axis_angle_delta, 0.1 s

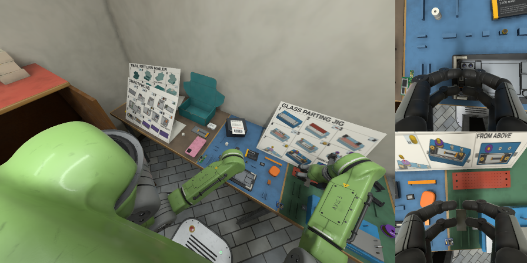R 553 -254 110, 34 -3 -94, -1 -100 3, 8, tips 18 -14 129, 18 10 128, -18 15 131, -18 -15 131. L 451 87 26, 37 12 -92, -2 -99 -13, 0, tips 18 8 130, 18 -6 130, -18 -9 131, -18 9 131. Base. Camera 97 42 696, 54 35 -76, 54 -84 0

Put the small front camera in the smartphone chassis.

right position: 0.0 0.0 0.0; gripper: 0.7; thumb: 0.0 0.0 0.1; index: 0.0 0.0 0.1; middle: 0.0 -0.5 -0.3; ring: 0.0 0.5 -0.3
left position: -0.1 0.0 -0.2; rotation: 0.85 0.52 -0.01 0.5; gripper: 0.0; thumb: 0.0 -0.1 0.0; index: 0.0 0.2 -0.1; middle: 0.0 0.4 -0.2; ring: 0.0 -0.4 -0.2
base: 0.0 0.0 0.0
